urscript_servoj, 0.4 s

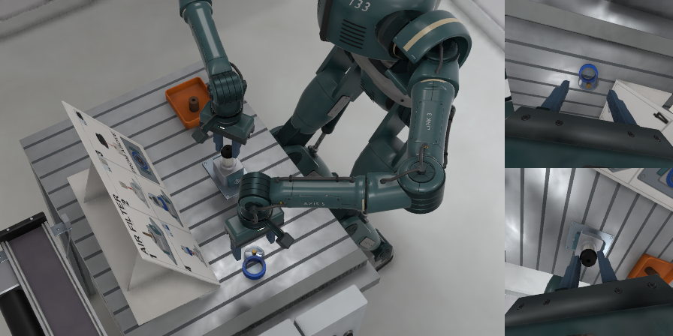R joints 92 4 -100 83 -87 81 46, 439 59 107, 1 0 -100, 55 -84 0, 31. L joints 91 52 -98 88 91 -82 126, 512 303 108, 1 -1 -100, 100 0 1, 70. Torso joints 356. Base. Camera 922 992 1575, -28 -48 -83, -87 50 0
servoj([1.6135, 0.0616, -1.7393, 1.4465, -1.5129, 1.4076, 0.7986]) # right
rq_move(183) # right
servoj([1.5931, 0.9070, -1.7161, 1.5276, 1.5949, -1.4313, 2.1922]) # left
rq_move(92) # left
set_torso([0.356])
set_base([0.000, 0.000, 0.0000])

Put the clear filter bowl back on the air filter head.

servoj([1.5986, 0.0628, -1.7329, 1.4408, -1.5211, 1.4094, -0.1942]) # right
servoj([1.5882, 0.9057, -1.7180, 1.5255, 1.5925, -1.4257, 2.1917]) # left
set_torso([0.359])
